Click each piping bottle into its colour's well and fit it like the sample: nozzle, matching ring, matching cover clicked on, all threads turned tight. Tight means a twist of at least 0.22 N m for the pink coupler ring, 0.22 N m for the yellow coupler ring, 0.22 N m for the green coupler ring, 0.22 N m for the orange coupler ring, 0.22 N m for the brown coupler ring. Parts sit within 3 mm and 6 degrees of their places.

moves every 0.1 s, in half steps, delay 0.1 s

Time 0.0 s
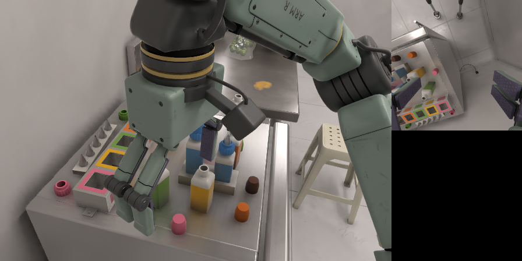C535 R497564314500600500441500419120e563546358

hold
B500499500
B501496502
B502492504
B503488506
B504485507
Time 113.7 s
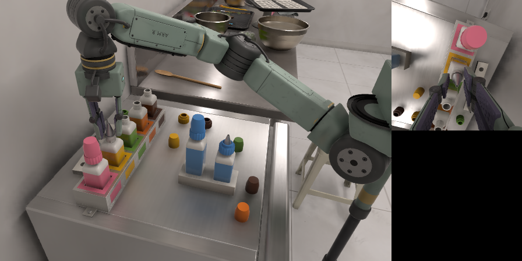C535 R456597389500600500400500495027e530568429

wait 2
R500474500
R501448503
R506438509499494502500
R513448520500486500500
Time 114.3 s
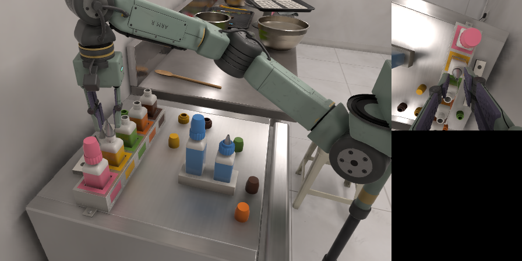C535 R457588389500600500400500493027e530564427

R526472545500480500500
R542494566500476500507e546498552
R551514581500476500500e567494567
R554524583500476500515e573500569
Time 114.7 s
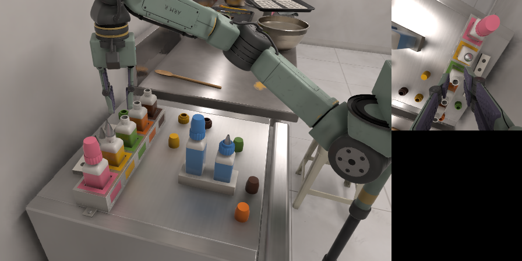C535 R465586402500600500403500477031e540562437

R554528583501476498500e567512563
R552528584501474498512e574504555
R553528585498476499500e577502550
R556528584498476499500e571518549
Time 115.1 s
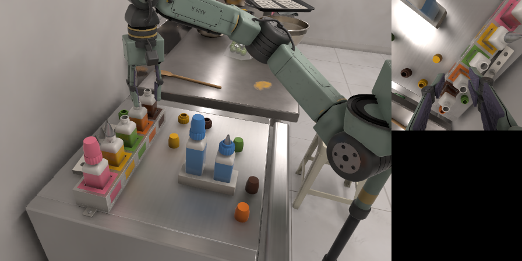C535 R477592421500600500409499459050e557563449

R553530585501476498500e571516542
R550530583501476498500e574504532
R550530578500476500500e569512529
R547534572500476500500e563522527
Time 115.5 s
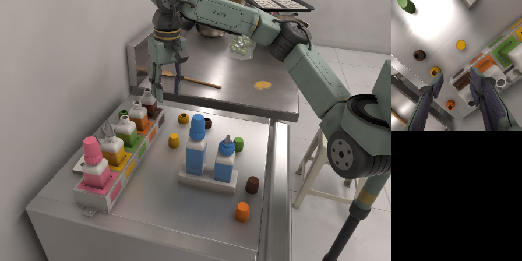C535 R489599439500600500418499443050e572567457

R541544563501476498500e558512520
R532554551501476498500e547510515
R523564538500474500500e537526516
R515570526500476500500
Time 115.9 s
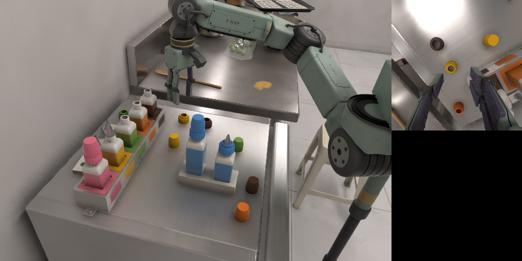C535 R496610450500600500430500428050e583571461

R509562512500480500500
R504546505500484500500
R500524500500490500500
hold
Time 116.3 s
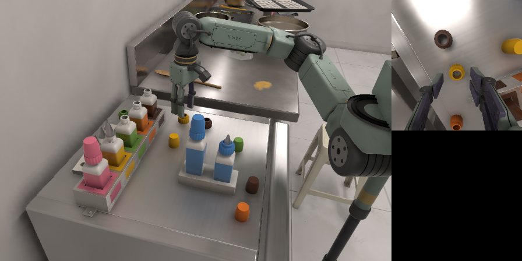C535 R497620452500600500440500420050e585577463

hold
hold
R500516500
R500532500
R500534500
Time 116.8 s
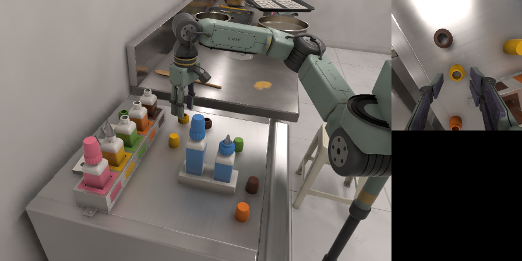C535 R497623452500600500440500420050e585579464

R500526500
R500518500
R500510500
R500504500
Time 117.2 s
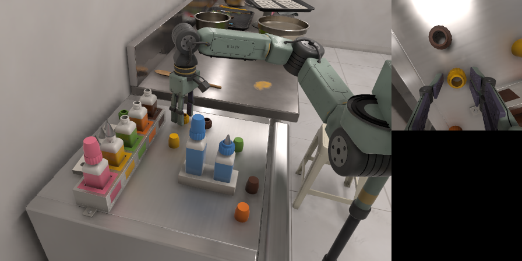C535 R497628452500600500440500420050e586581464

hold
R500500500500500500477
hold
hold
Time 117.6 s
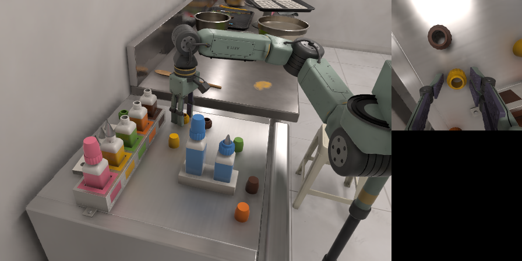C535 R497628452500600500440500420044e586581464

hold
hold
hold
hold
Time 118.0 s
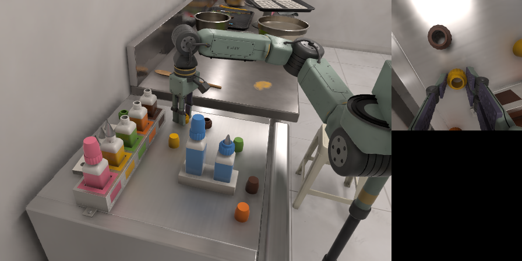C535 R497628452500600500440500420034e586581464

hold
R500502500500500500490
hold
hold
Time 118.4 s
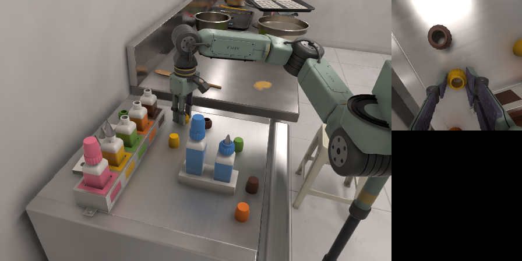C535 R497628452500600500440500420034e586581464

hold
hold
R500474500500494500500
R498446499500490500500
R495424492500486500500
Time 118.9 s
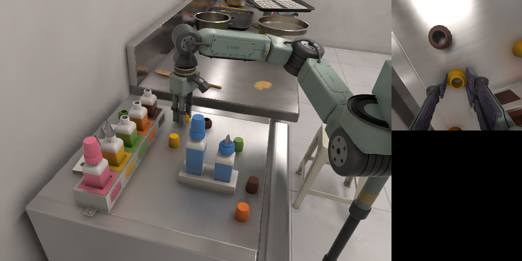C535 R497624452500600500442500419034e585578464

R491420485500484500500
R484424473501484498500
R477432462501482498500
R466444448500482500500
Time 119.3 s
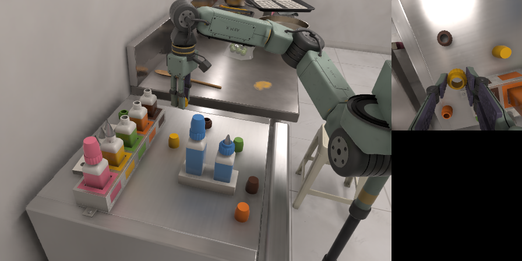C535 R494608447500600500452500412034e579570460

R457452436500484500500
R450460424500484500500
R447466418500482500500
R445468414500482500500
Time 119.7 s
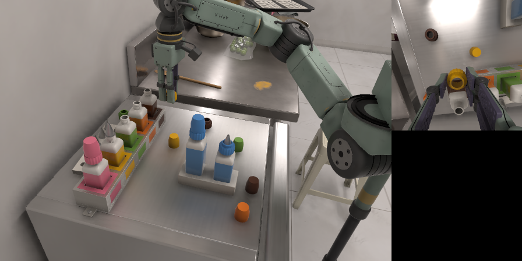C535 R485598433501600500464500407034e565565454

R447468415499484502500
R445468414499484502500
R444468416499482502500
R445466414502482501500
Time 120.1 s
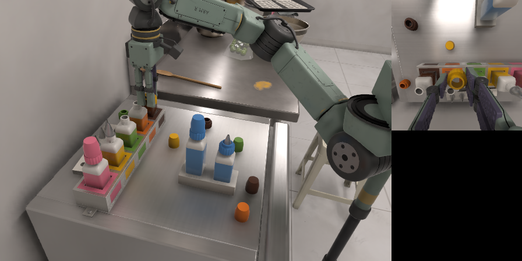C535 R472590414501600500476500403034e549561443

R447466415502484501500
R449472419499484502500
R452478426499482502500
R464490445501486503500
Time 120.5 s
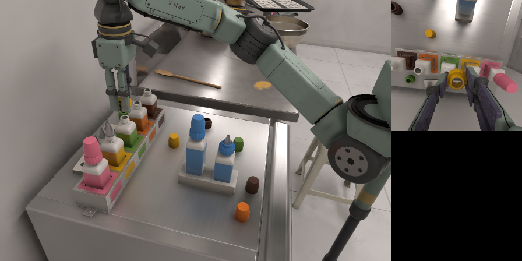C535 R461584396501600500489500401034e535558428

R475502461501488503500
R487506483
R496502495
hold
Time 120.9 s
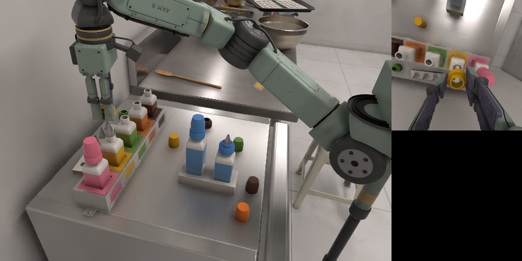C535 R456583389500600500496500400034e531558424

hold
R502522501
R502544501
R499552502
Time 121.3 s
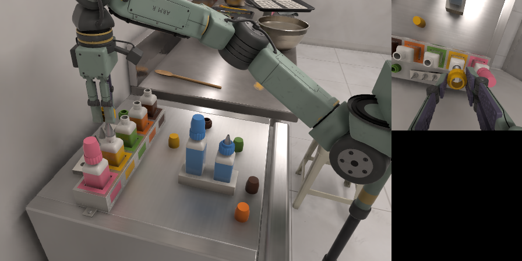C535 R456588389500600500496500400034e532560426

R500544500
R500536500
R500526500
R500520500
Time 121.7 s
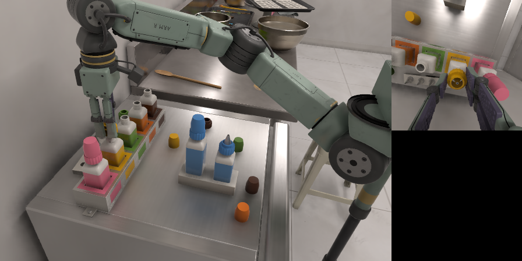C535 R456596389500600500496500400034e532564429

R500514500
R500508500
hold
hold
R500504500501544498500e507486497
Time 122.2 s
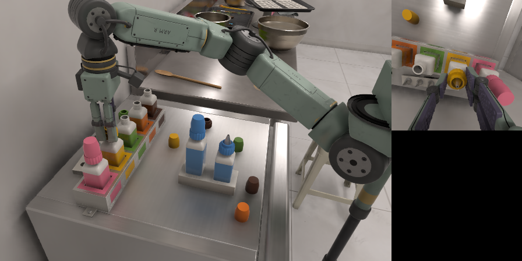C535 R456597389500600500496500400034e532565430

R500504500500590500500
R500504500500606500500
R500504500498608499500
R500504500500610500500
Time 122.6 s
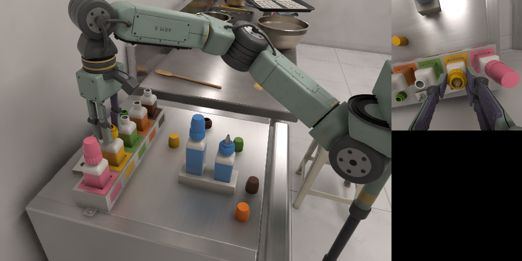C535 R456597389500600500439500421034e534560429

R500504500500610500500
R500504500500608500500
R500504500500606500500e503496499
R500504500500608500500
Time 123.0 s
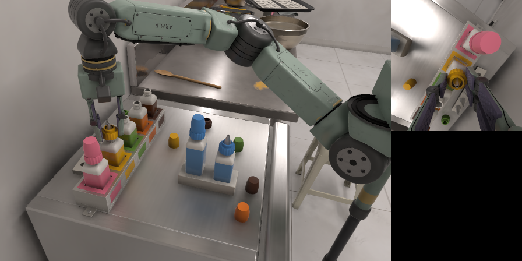C535 R456598389500600500401500489034e535557428

R500504500500610500500e502496501
R500504500500610500500e500506504
R499504502500610500500
R499502502500608500500e502502501
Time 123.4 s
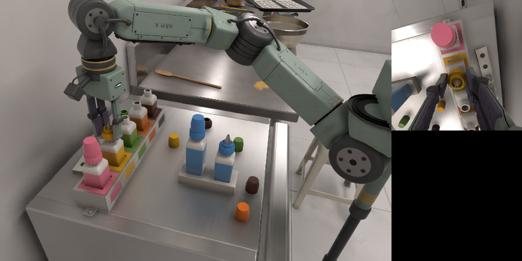C535 R456598389500600500424500565034e535557428

R499502502500608500500e501504503
R500502500500608500500e501502503
R500502500500608500500e498506503
R499502502500610500500
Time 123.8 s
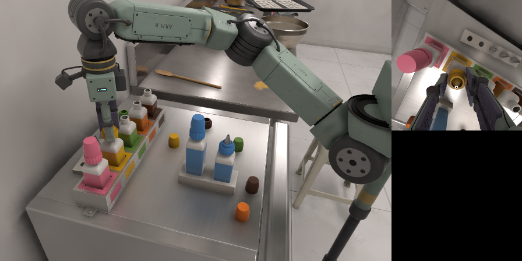C535 R456598389500600500495500600034e535558428

R501502503500608500500e500500500
R502502501500608500500e499504502
R502502501501606498500
R502502501501606498500e500498500
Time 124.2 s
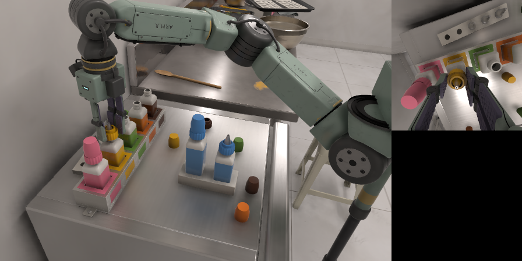C535 R456598389500600500569501572034e535557428

R502502501500608500500e499500502
R502500501501608498500e500500500
R502500501501608498500e496506500
R502500501500608500500
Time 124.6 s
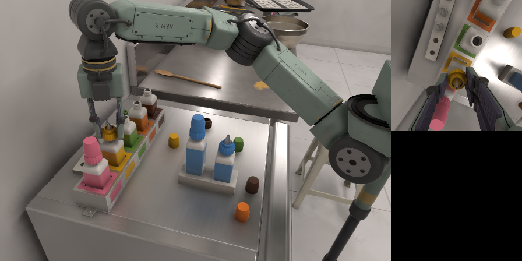C535 R456598389500600500600500500034e535558428

R502500501500600500500
R502500501501564498500
R502500501499522497500
hold
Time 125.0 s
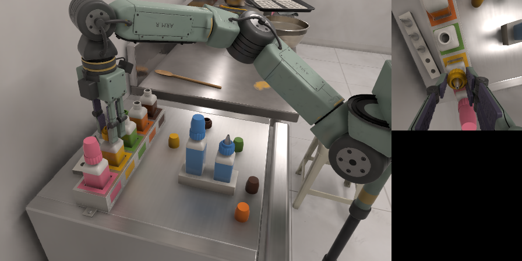C535 R456598389500600500584501445034e536555428

hold
R502502501500494500510
R502504501500480500500
R500502500499446497500
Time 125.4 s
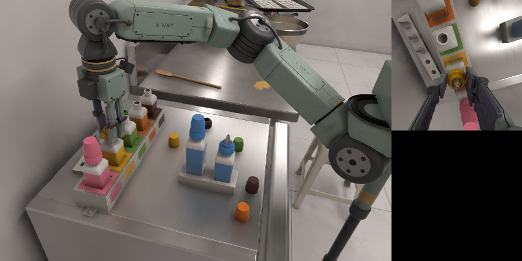C535 R456598389499600501585501447037e536556428

R498500499499414497500
R498500499500398500500
R501500498500394500500
R500500500500394500500
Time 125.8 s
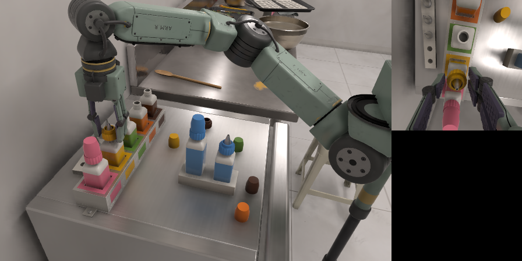C535 R456598389500600500600500509044e534560429

R500500500500394500500
R500500500500394500500
R500500500500396500500e491524504
R500500500500396500500
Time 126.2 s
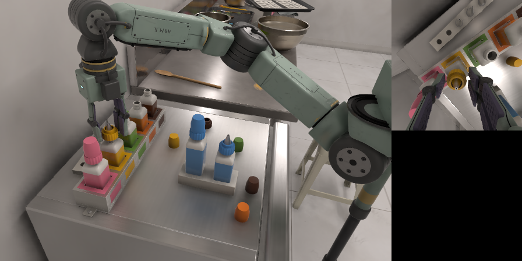C535 R456598389500600500563500577044e532564430

R500502500500394500500
R500500500500396500500
R500500500500396500500
R500500500500396500500
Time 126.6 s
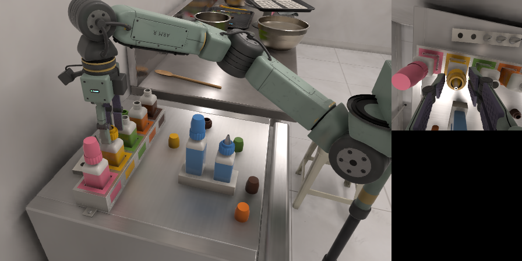C535 R456598389500600500489500599044e531568430

R500500500500394500500e503494499
R501500498500394500500
R500500500500394500500
R500502500500396500500e497506501
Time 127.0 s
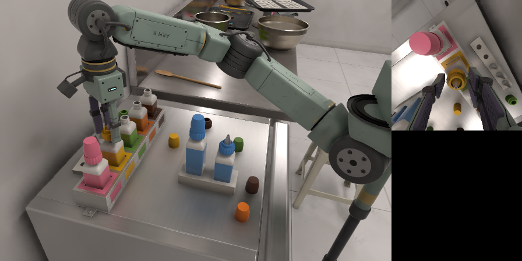C535 R456598389500600500421500562044e531568430

R500500500500394500500e504490500
R500498500500394500500
R500500500500394500500
R500502500500394500500e497508501
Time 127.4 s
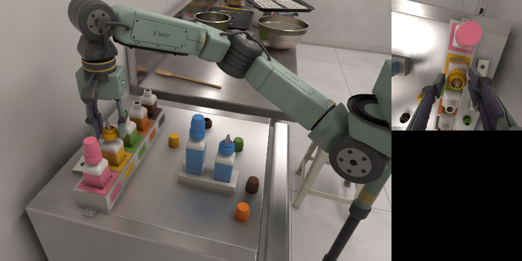C535 R456598389500600500401500487044e531568430

R500500500500394500500e506490499
R500498500500394500500
R500500500500394500500
R500502500500394500500
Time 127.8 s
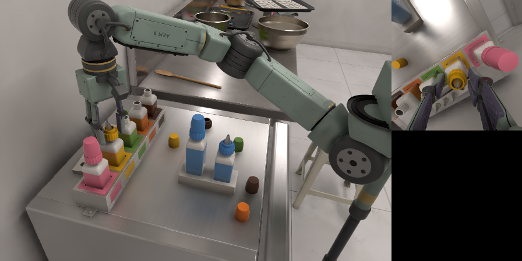C535 R456598389500600500440500420044e531568430

R500500500500394500500e503490499
R500500500500394500500
R500498500500402500483
R500502500500446500500
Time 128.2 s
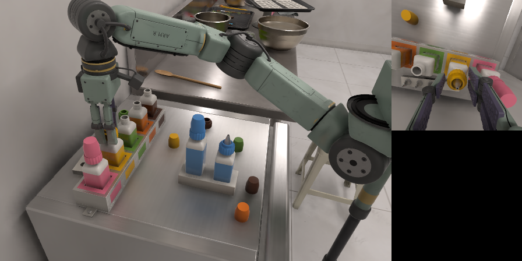C535 R456598389500600500515500401044e531568430

R500500500500500500500
R500500500500550500500
R500500500500588500500
R500500500500602500500e508478498
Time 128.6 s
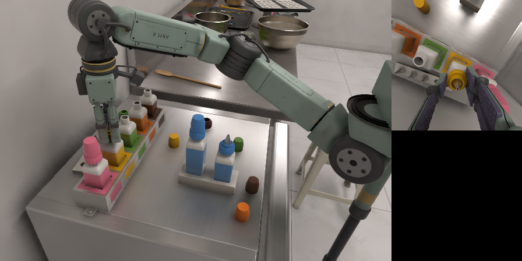C535 R456599389500600500505500400034e531567430

R500498500500608500500
R500498500500606500490
R500498500500604500500
R500498500500606500500
